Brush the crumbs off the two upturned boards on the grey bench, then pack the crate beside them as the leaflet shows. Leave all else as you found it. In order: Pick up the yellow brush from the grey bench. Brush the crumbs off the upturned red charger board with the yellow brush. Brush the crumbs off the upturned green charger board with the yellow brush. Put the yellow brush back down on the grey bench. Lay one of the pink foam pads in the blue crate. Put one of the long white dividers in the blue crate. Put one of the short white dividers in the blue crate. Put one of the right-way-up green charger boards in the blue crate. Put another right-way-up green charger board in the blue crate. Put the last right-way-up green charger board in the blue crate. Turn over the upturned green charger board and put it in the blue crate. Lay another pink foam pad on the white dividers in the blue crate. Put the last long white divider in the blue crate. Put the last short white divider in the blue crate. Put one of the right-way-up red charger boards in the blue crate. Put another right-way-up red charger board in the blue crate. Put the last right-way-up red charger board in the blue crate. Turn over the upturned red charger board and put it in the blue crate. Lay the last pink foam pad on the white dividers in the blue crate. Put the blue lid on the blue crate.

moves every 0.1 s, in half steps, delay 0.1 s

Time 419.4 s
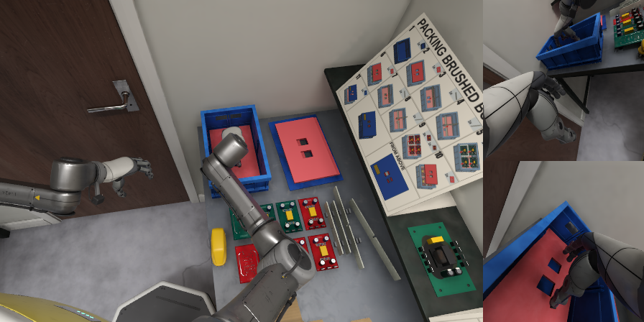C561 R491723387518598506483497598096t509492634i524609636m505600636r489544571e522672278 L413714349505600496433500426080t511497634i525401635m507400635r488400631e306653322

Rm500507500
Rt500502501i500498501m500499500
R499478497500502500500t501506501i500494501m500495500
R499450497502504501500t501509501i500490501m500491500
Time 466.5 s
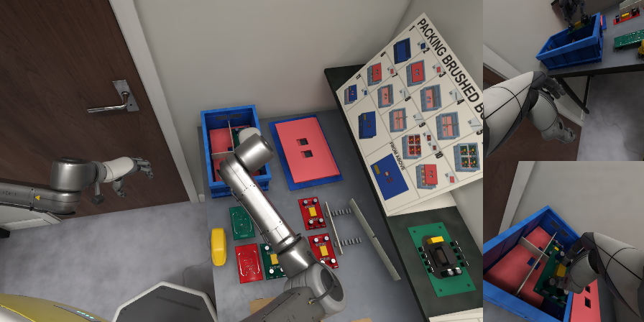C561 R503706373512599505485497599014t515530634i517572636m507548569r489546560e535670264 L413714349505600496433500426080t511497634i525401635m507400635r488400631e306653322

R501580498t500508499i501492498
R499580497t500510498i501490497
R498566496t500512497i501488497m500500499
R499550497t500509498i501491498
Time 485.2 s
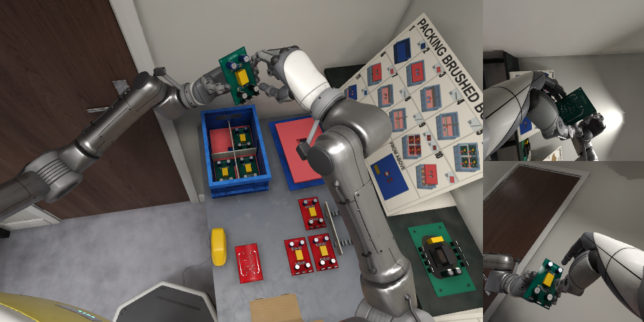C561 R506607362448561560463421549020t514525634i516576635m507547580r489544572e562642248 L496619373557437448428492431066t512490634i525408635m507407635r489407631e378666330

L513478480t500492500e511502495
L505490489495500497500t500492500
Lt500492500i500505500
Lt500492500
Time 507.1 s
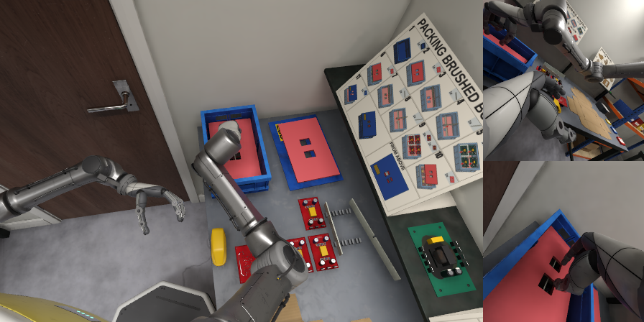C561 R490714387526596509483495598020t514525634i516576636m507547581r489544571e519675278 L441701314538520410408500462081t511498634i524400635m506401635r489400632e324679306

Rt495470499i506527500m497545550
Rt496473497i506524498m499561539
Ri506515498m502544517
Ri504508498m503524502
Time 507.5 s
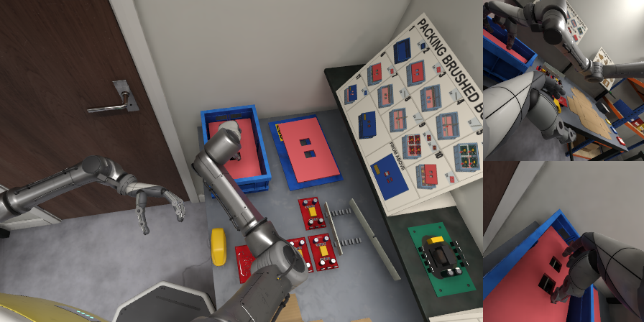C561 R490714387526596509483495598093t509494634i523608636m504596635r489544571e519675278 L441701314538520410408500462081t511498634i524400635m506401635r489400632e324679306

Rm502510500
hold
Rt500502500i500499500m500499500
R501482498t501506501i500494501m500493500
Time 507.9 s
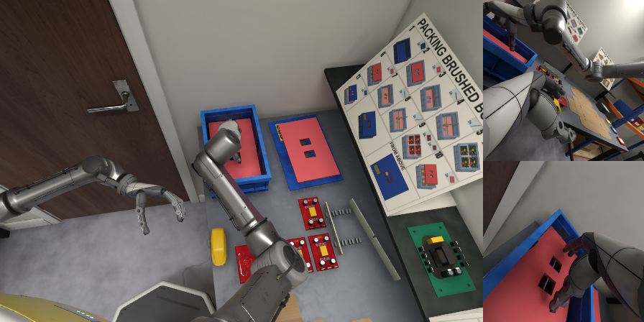C561 R490714387526596509483495598104t509490633i526612635m507612635r489544571e519675278 L441701314538520410408500462081t511498634i524400635m506401635r489400632e324679306

R501454498t501509501i500490501m500490500
R515434488503506502500t502510500i500489500m500489500
R536428471505514503500t502510500i500489500m500489500
R563446453509522504500t502510500i500490500m500489500
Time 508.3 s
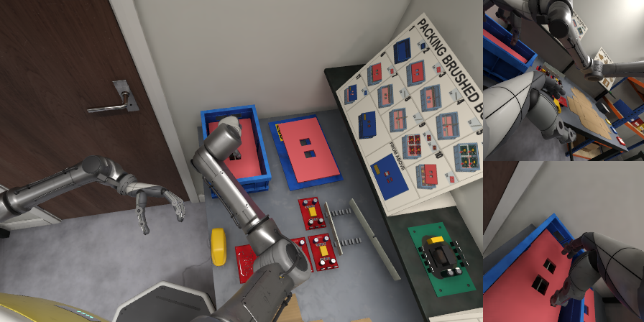C561 R492704386526596510486493599084t510501634i526601635m507600635r489544571e522673277 L441701314538520410408500462081t511498634i524400635m506401635r489400632e324679306

R583474440511528505500t502510500i500490500m500489500e539512435
R595496434513532506500t502511500i500489500m500489500e536518421
R596500432514532507500t502511500i500489500m500489500e530520416
R593502432513532506500t502511500i500489500m500489500e523518415
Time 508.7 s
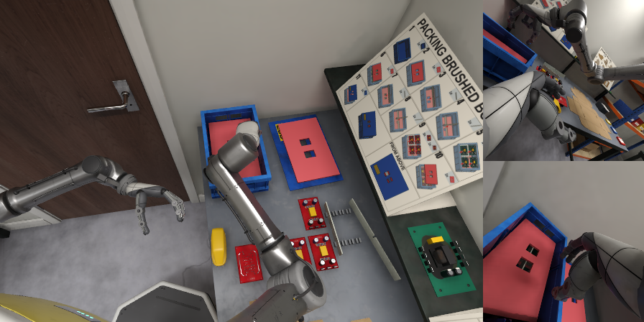C561 R507699375524596513503486599061t512511634i526589635m507588635r489544571e528675265 L442701314538520410408500462081t511498634i524400635m506401635r489400632e324679306

R593502432514534504500t502510500i500489500m500489500e517516417
R592504431514534504500t501509500i500489500m500489500
R591510429514532504500t501509500i500489500m500489500
R589518427514532504500t501509500i500489500m500490500
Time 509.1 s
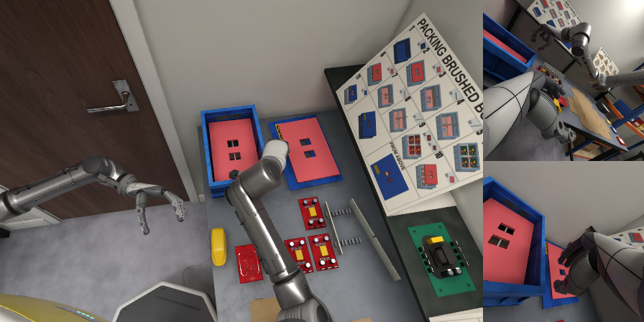C561 R526700361523596518527476593035t514524634i526575636m507574635r489544571e532679247 L442701314538520410408500462081t511498634i524400635m506401635r489400632e324679306

R584526424514534504500t501509500i500494500m500495500
R580530424514534504500t500504501i500499500m500499500e485516418
R578532422514532504500t500503499i499497499m500497499r500500499
R578534422514532504500t500499500i500497500m500498500r500499500
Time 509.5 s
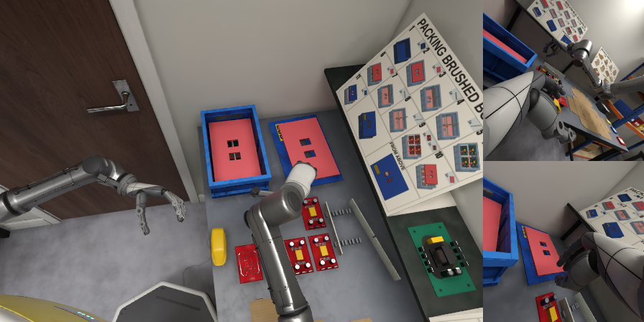C561 R544704346523595522549469582016t516534634i526566636m507566635r489544571e530682228 L442701314538521410408500462081t511498634i524400635m506401635r489400632e324679306

R578534422516534506500t500503500i500497500
R577534424516534506500t500502500i500500499r500500501e465512441
R577534424514534504500t501509498i499497499m500496499r500501498e468510447
R577534424514532504500t500502500i500501500m501500500r500501500
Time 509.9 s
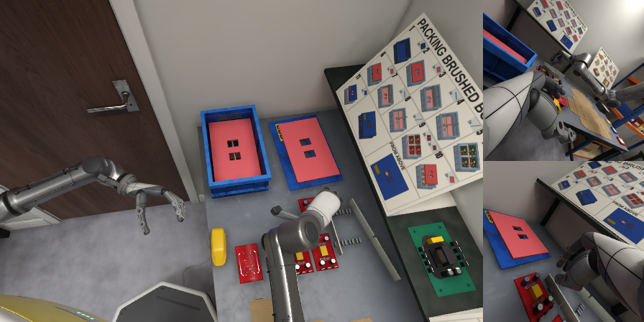C561 R561711330524593526568464564012t516535634i526563635m507564635r489543571e524685213 L442701314538521410408500462081t511498634i524400635m506401635r489400632e324679306

R576534423513532506500t500503499i500499500m500499499
R581532426513532506500t500505499i500497500m500498499r500500499
R585530434512528503500t500499501i500500501m500501501r500500501e482504483
R593524451509520501500m500502501e505496496
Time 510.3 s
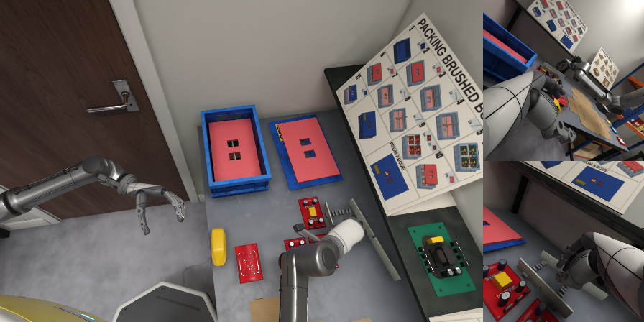C561 R580719313526592530583463541004t517541633i525561635m507561634r489544570e517687203 L442701314538521410408500462081t511498634i524400635m506401635r489400632e325679306

R602520470504512501500e527488511
R594514486503506499500i500501500e535486519
R572508493e533486519
R543502497
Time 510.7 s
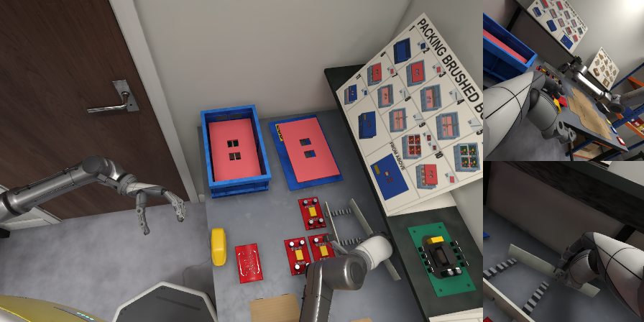C561 R600724307528591531586462533009t516538635i525563636m507564635r489544572e523684205 L442701314538521410408500461081t511498634i524400635m506401635r489400632e325679306

R518498498
hold
hold
hold
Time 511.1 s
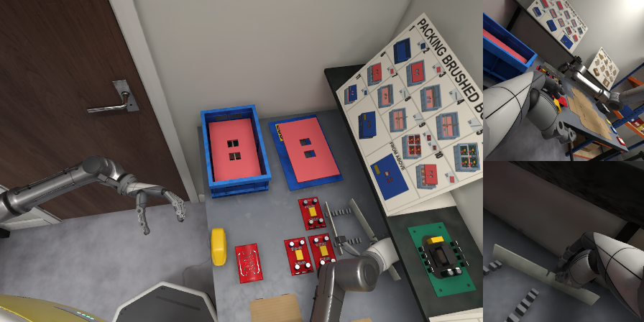C561 R604724307528591531586462533010t516538635i525563636m507564635r489544572e524683206 L442701314538521410408500462081t511498634i524400635m506401635r489400632e325679306

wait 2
R497496501
hold
R497496501
hold
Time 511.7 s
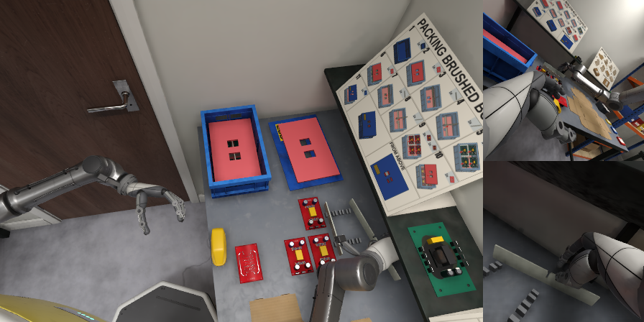C561 R604724307529591531586462533010t516538635i525563636m507564635r489544572e524683206 L442701314538521410408500462081t511498634i524400635m506401635r489400632e325679306

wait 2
R500504500
R503512502
R502520501
R500524500t500503500i500497500m500498500
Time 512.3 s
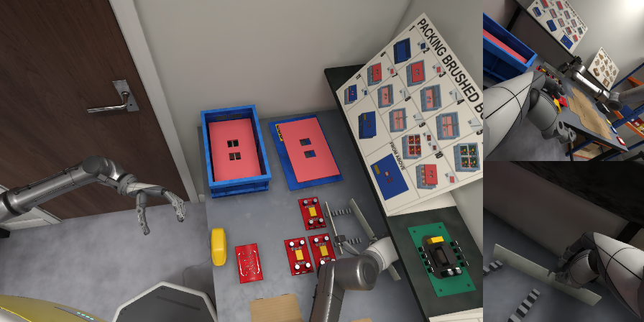C561 R604726308529591531586462533010t516538635i525563636m507564635r489544572e524684208 L442701314538521410408500462081t511498634i524400635m506401635r489400632e325679306

R497520498t501506500i500494500m500495500
R497514498m500495500
Rt501506500i500494500m500494500
Rt500502499i500497499m500499499
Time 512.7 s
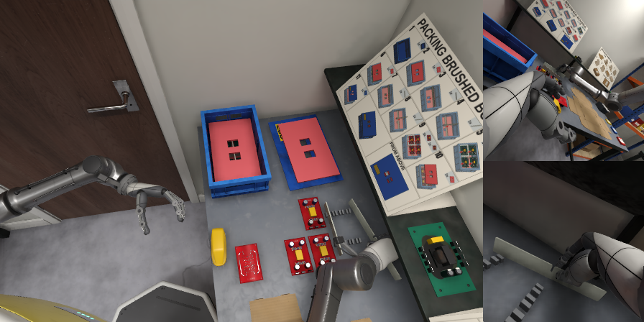C561 R604730308529591531586462533001t517542635i526559636m507560636r489544572e522685209 L442701314538521410408500462081t511498634i524400635m506401635r489400632e325679306

R498500499t501508497i499495498m500497498r500500499
Rt502515494i498493496m499494496r500500497
R498496499t502518493i498491496m499492496
R498484499t502517493r500500497
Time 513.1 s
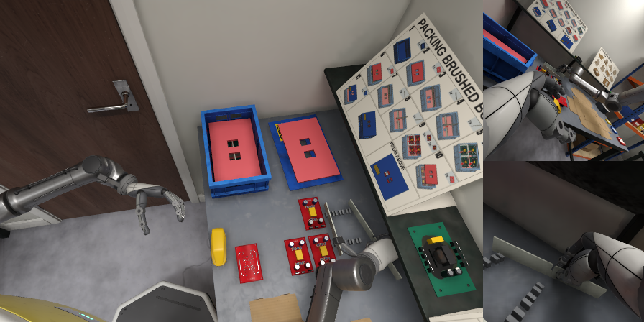C561 R604731308529591531586462533000t517543634i526558636m507559635r489544570e522686209 L442701314538521410408500462081t511498634i524400635m506401635r489400632e325679306

R497470498t501516494r500500497
R486458496t501516494r500500497
R472452496t501516494r500500497e512488475
R445456497t501516494r500501497e496496473
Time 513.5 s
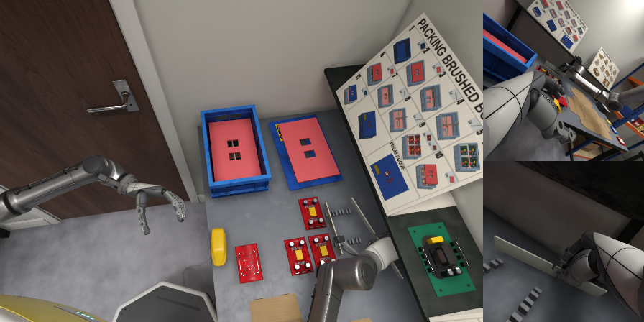C561 R603725308529591531586462533000t517544634i526558635m507558635r489544566e524684206 L442701314538520410408500462081t511498634i524400635m506401635r489400632e325679306

R421466500t501516494r500501497
R406472512499500502500t501516494r500501497
R400474527499502504500t501516494r500501497
R404472546499502504500t501516494e471524536
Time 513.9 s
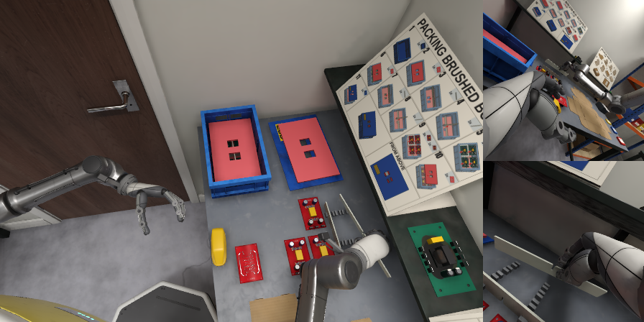C561 R589718308528591531586462533000t517544634i526558635m507558635r489545563e519686203 L442701314538521410408500462081t511498634i524400635m506401635r489400632e325679306

R414468560498504506500t501516494r500501498e480522559
R420464569500504507500t501516494e482522574
R419464571499506509500t501516494e476522583
R419464571499506509500t501516494e474520589
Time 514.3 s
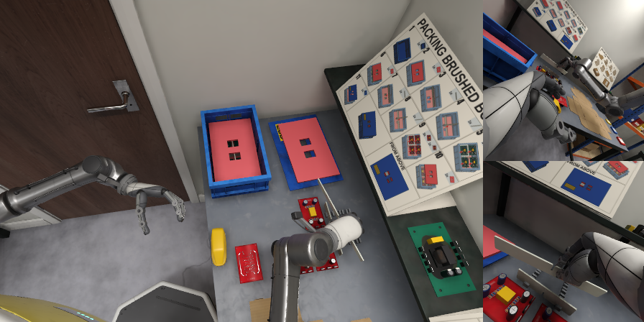C561 R571712320526592530589465530000t517544634i526558635m507558635r489546560e513691213 L442701314538520410408500462081t511498634i524400635m506401635r489400632e325679306

R420462569500504507500t501516494e473516590
R420464569498504506500t501516494e469512593
R422464570497506508500t501516494i497491497e467506596
R423464569499506509500t501516494m500494497e464502596
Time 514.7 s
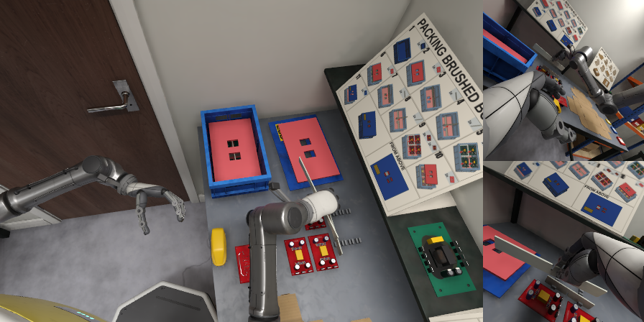C561 R552704337521593528592471527000t517544634i526558635m507558635r489546560e505694236 L442701314538520410408500462081t511498634i524400635m506401635r489400632e325679306

R421464568500504507500t501516494e461498594
R419468566500504507500t501516494e465494592
R417472567500506507500t501516494e485484587
R413480565499506509500t501516494e500478579
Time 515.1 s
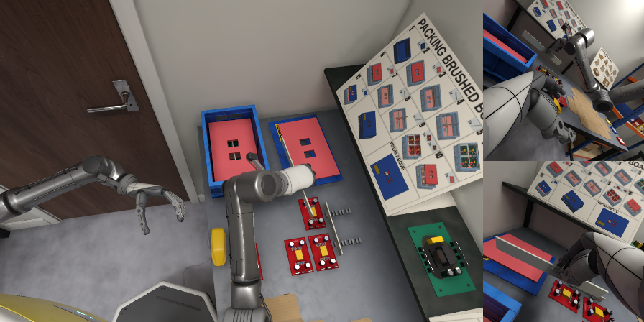C561 R536698351517595527594476523000t517544634i525558636m507558635r489546560e499693254 L442701314538520410408500462081t511498634i524400635m506401635r489400632e324679306

R414488560499504509500t501516494e495476576
R412496559499504509500t501516494e469480571
R409498557500506507500t501516494e449482569
R406498558500506507500t501516494e438480567
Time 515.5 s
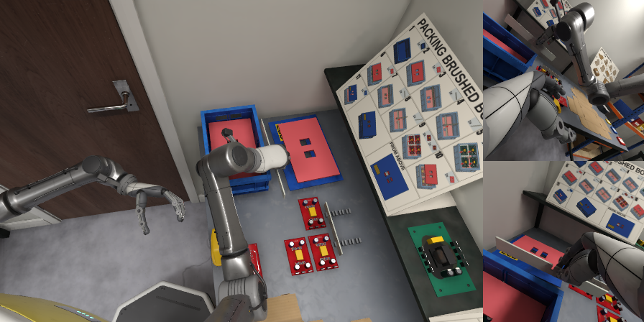C561 R520696363514595526596481520000t517544634i525558636m507558635r489546560e497690265 L442701314538520410408500462081t511498634i524400635m506401635r489400632e324679306

R407498556500504507500t500516494e438478564
R411500554499504509500t500516494e441474559
R422502549500504507500t500516494
R442506536501504506500t500516494
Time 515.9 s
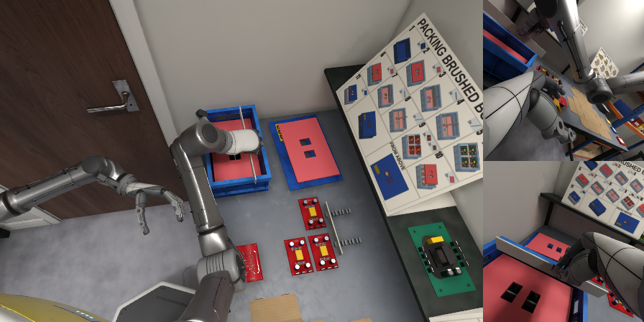C561 R500696376510596525598486516000t517544634i525558636m507558635r489546560e484685279 L441701314538520410408500462081t511498634i524400635m506401635r489400632e324679306

R461512522t500516494e486486524
R482510509501500503500t500516494e510492514
R496506502t500516494e516494508
R501500498t500516494
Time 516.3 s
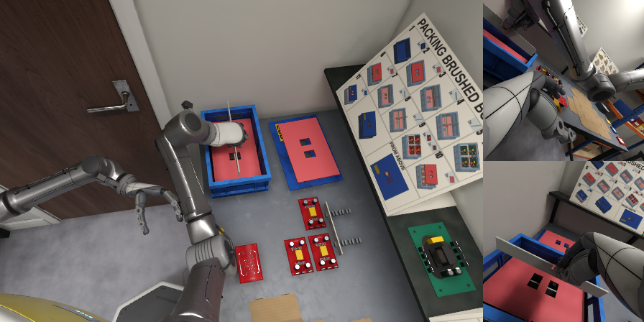C561 R491698382508596525598488514000t517544634i525558636m507558635r489546560e480682284 L441701314538520410408500462081t511498634i524400635m506401635r489400632e324679306

Rt500516494
Rt500516494
Rt500516494
Rt500516494
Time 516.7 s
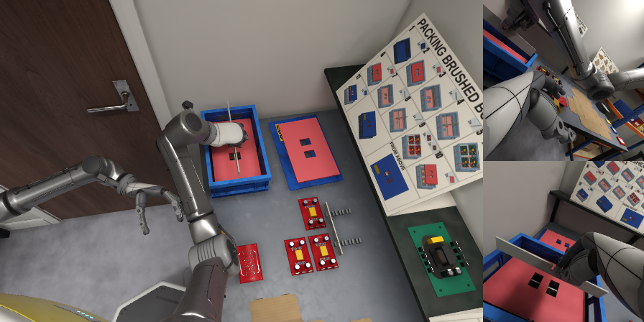C561 R490699382508596525598489514000t517544634i525558636m507558635r489546560e481682285 L441701314538520410408500462081t511498634i524400635m506401635r489400632e324679306

Rt500516494
R504498498t500516494
R505500496t500516494
Rt500516494
Rt500516494m499495498
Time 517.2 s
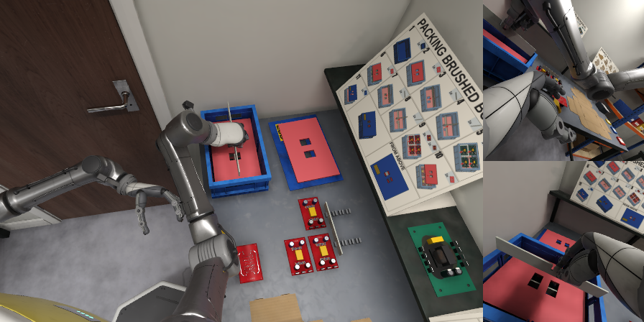C561 R491699382507596525598489514000t517544634i525558636m507558635r489546560e481682284 L441701314538520410408500462081t511498634i524400635m506401635r489400632e324679306

Rt500516494
Rt500516494
Rt499516494
R501500496497500498500t499516494
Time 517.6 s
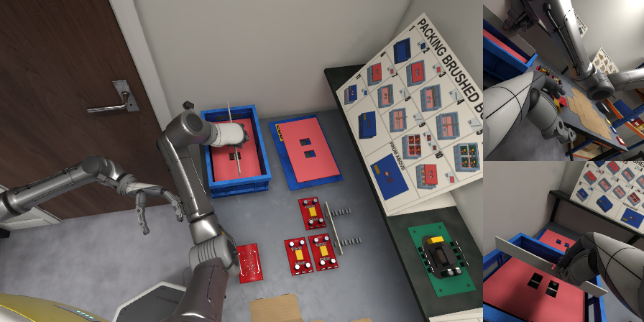C561 R491699382507596525598489514000t517544634i525558636m507558635r489546560e481682284 L441701314538520410408500462081t511498634i524400635m506401635r489400632e324679306

R501502496496500495500t499516494
R499502497496498495500t499516494
R499502497495498497500t499516494
Rt499516494
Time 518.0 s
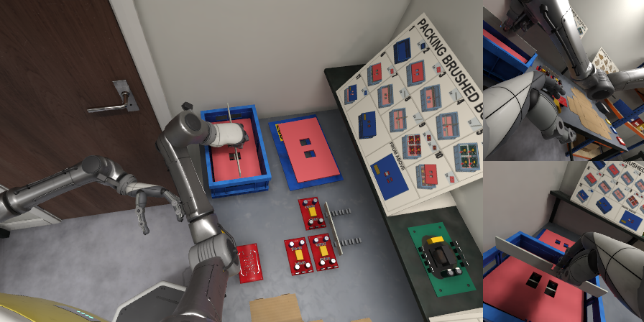C561 R491700382510597522598486515000t517544634i525558636m507558635r489546560e481682285 L441701314538520410408500462081t511498634i524400635m506401635r489400632e324679306

Rt499516494
Rt499516494
Rt499516494
Rt499516494
Rt499516494
Rt499516494
R501500498499502497500t499516494
R499504497t498516494
R499508497t498516494
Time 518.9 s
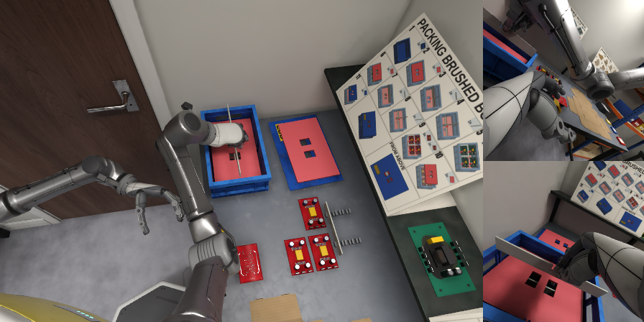C561 R491700381512597521598485515000t517544634i525558636m507558635r489546560e481682285 L441701314538520410408500462081t511498634i524400635m506401635r489400632e324679306

R501512498t498516494
R501514498t498516494
R501514498t498516494
R499514497t498516494
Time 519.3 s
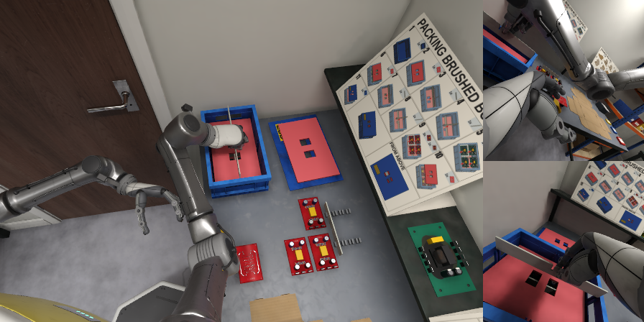C561 R491703382512597521598485514000t517544634i525558636m507558635r489546560e481682285 L441701314538520410408500462081t511498634i524400635m506401635r489400632e324679306

R499512497t498516494
Rt498516494
Rt498516494
Rt498516494
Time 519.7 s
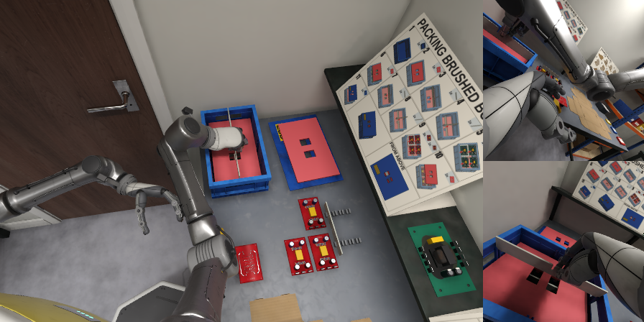C561 R491705382512597521598485515000t517544634i525558636m507558635r489546560e480682284 L441701314538520410408500462081t511498634i524400635m506401635r489400632e324679306

Rt498516494
Rt498516494
Rt497516494
R502506497t497516494
R502520497t497516494i499491496
R501530498t497516494
R501534498t497516494
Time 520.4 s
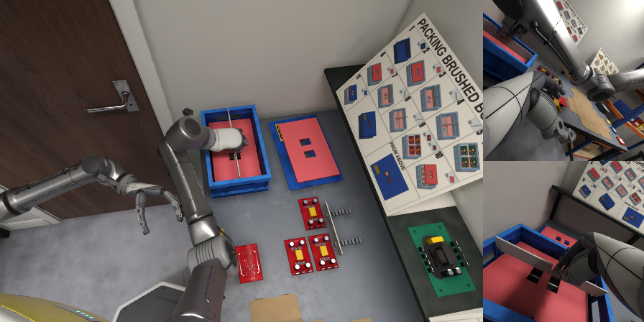C561 R491708382512597521598485515000t517544634i526558636m507558635r489546560e480683283 L441701314538520410408500462081t511498634i524400635m506401635r489400632e324679306

R501528498t498509497i498495498m500497499
R501518496t500501500i499500500m500499500
R501508496t500499500m500501500
Ri500501500
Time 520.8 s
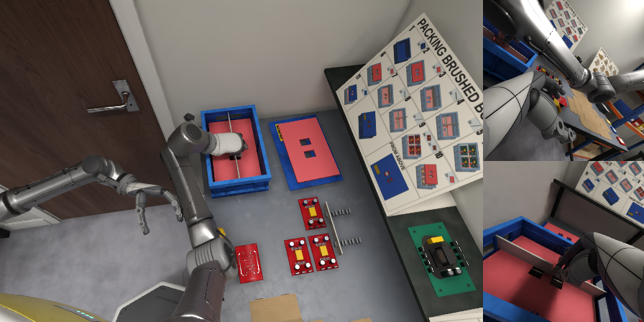C561 R491714381512597521598485514000t517542635i526559636m507559635r489546560e480684282 L441701314538520410408500462081t511498634i524400635m506401635r489400632e324679306

Rt500499500m500501500
Ri500501500m500501500
Rt499496500i500504500m500505500
R501498498t499495500i500506500m500505500r500498505
R501486498i500505500
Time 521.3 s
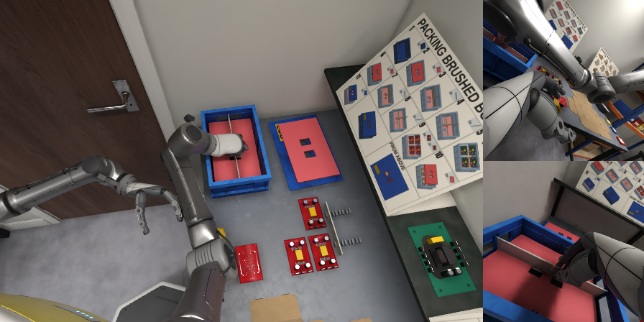C561 R491714381512597521598485515004t517541635i526560636m507561635r489546560e480684282 L441701314538520410408500462081t511498634i524400635m506401635r489400632e324679306

R501462498i500502500r500499506e507490514
R510440492r500499506e514490514
R529430478497500501500r500499506e523496506
R554442462496502502500e534504492
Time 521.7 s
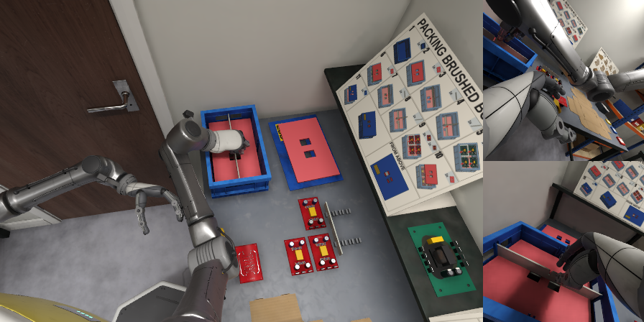C561 R492705381512597521598485515012t516537634i526565636m507565635r489544568e482683283 L441701314538520410408500462081t511498634i524400635m506401635r489400632e324679306

R576468447494502501500e547512473
R588490441494500501500r500500501e553516461
R592498439493500500500e554516455
R590500437492500502500e554512455
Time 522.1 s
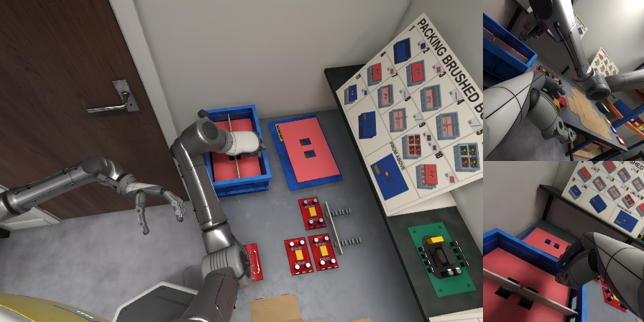C561 R508699370511598518598487515012t516536634i526565636m507565635r489543571e493686275 L441701314538520410408500462081t511498634i524400635m506401635r489400632e324679306

R590500437e554510455
R590502437494502501500e554508452
R590508437493502500500
R587516438493500500500
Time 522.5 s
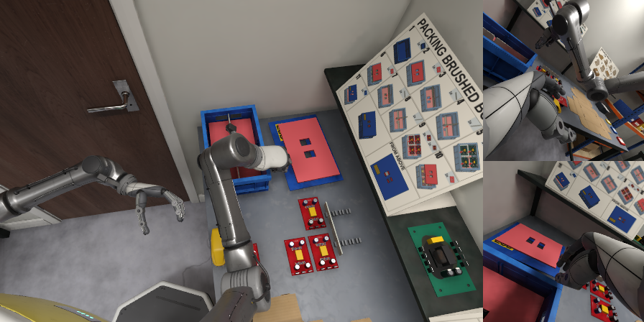C561 R526700357509599513598489515012t516536634i526565636m507565635r489543571e504688264 L441701314538520410408500461081t511498634i524400635m506401635r489400632e324679306

R585526441494500501500
R581536444494500501500
R580544445494500501500e541500443
R578548444493500500500e539498445
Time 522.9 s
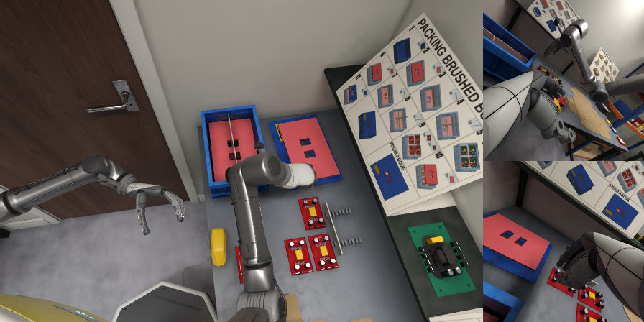C561 R544707345508599509598491516012t516536634i526565636m507565635r489543571e512689251 L442701314538520410408500461081t511498634i524400635m506401635r489400632e324679306

R578548444493500500500e536496447
R578548444494502501500e532496449
R577548446494502501500e529494452
R568542452e525492459
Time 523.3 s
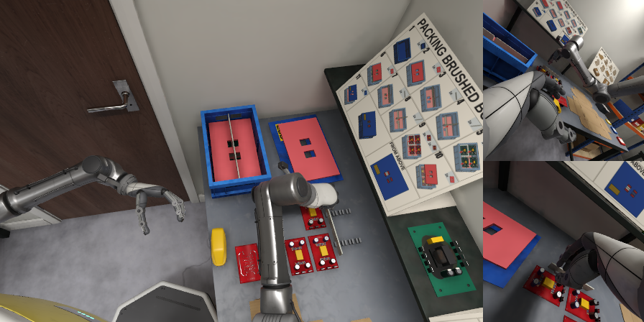C561 R561717333507600504598492516012t516536634i526565636m507565635r489543571e519689240 L442701314538521410408500462081t511498634i524400635m506401635r489400632e324679306

R553532461497500501500
R534520475
R514510486498500499500
R503500495
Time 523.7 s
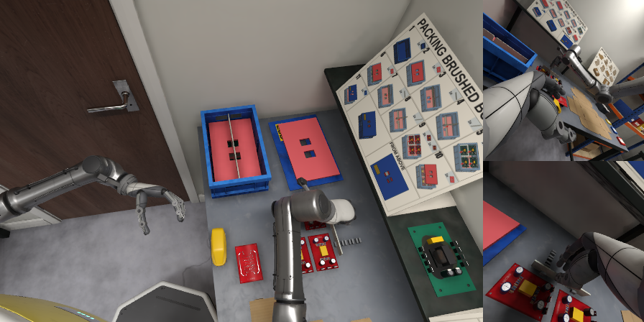C561 R571724326506600501598494516012t516536634i526565636m507565635r489543571e522687235 L442701314538521410408500462081t511498634i524400635m506401635r489400632e324679306

hold
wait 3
R496496499
hold
hold
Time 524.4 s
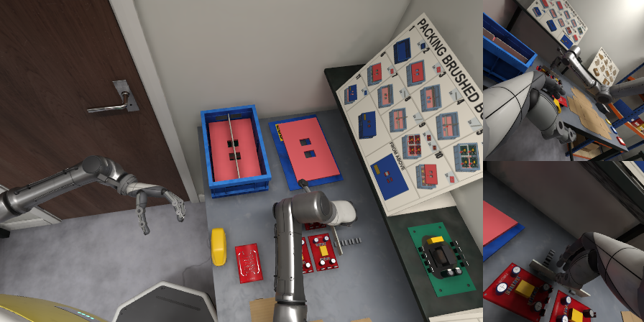C561 R571724326507600501598493516012t516536634i526565636m507565635r489543571e522688235 L442701314538521410408500462081t511498634i524400635m506401635r489400632e325679306

R498498499
hold
R498500499
R498508499
R500518500
R500522500
